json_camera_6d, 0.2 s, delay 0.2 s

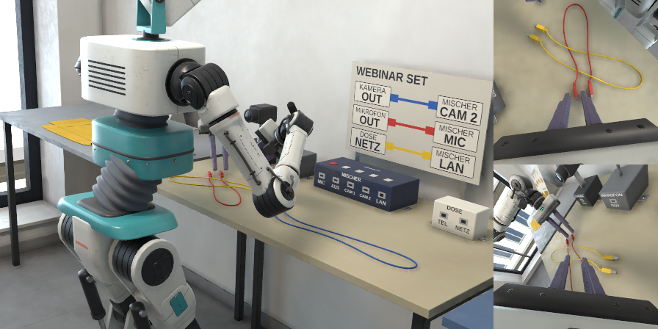R 21 -15 1986, -48 36 80, 67 74 7, 29. L -90 8 2203, 8 99 -12, -97 4 -25, 27. Base. Camera 641, 4 -96 -27
{"right": {"position": [0.021, -0.015, 1.986], "rotation": [0.563, -0.570, 0.598, 0.671, 0.738, 0.073], "gripper": 0.029}, "left": {"position": [-0.090, 0.008, 2.203], "rotation": [0.240, -0.139, -0.961, -0.968, 0.043, -0.248], "gripper": 0.027}, "base": [0.000, 0.000, 0.000]}

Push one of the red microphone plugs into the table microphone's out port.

{"right": {"position": [0.021, -0.015, 1.986], "rotation": [0.563, -0.571, 0.598, 0.671, 0.738, 0.073], "gripper": 0.029}, "left": {"position": [-0.089, 0.019, 2.206], "rotation": [0.240, -0.137, -0.961, -0.968, 0.046, -0.248], "gripper": 0.027}, "base": [0.000, 0.000, 0.000]}
